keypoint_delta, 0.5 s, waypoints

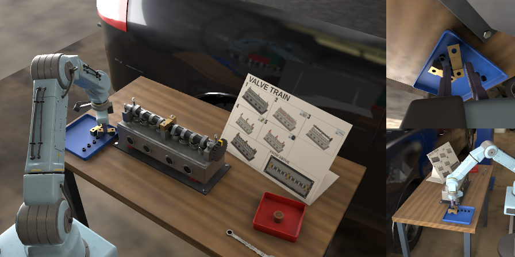R -353 974 1192, 1 100 1, 23 0 -97, 25. Base. Camera 1030, 0 64 77, 100 0 0

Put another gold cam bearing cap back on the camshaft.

R499514500 B500500500
